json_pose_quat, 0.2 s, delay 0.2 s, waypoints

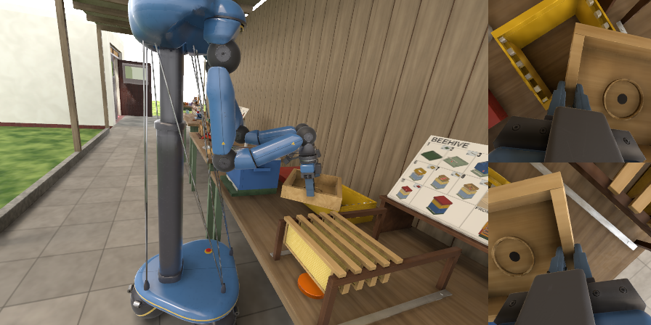R 449 -291 879, 21 -13 -97, -53 -85 0, 18. L 584 -80 883, 39 -25 -89, -53 -85 0, 18. Base. Camera 14 -1053 1227, 19 94 -29, 98 -17 9
{"right": {"position": [0.449, -0.291, 0.879], "rotation": [0.032, 0.954, -0.275, 0.118], "gripper": 0.018}, "left": {"position": [0.584, -0.080, 0.883], "rotation": [0.066, 0.933, -0.269, 0.230], "gripper": 0.018}, "base": [0.000, 0.000, 0.000]}

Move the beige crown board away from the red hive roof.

{"right": {"position": [0.357, -0.278, 0.873], "rotation": [0.051, 0.911, -0.394, 0.114], "gripper": 0.000}, "left": {"position": [0.541, -0.109, 0.877], "rotation": [0.094, 0.891, -0.386, 0.221], "gripper": 0.000}, "base": [-0.001, 0.000, 0.001]}
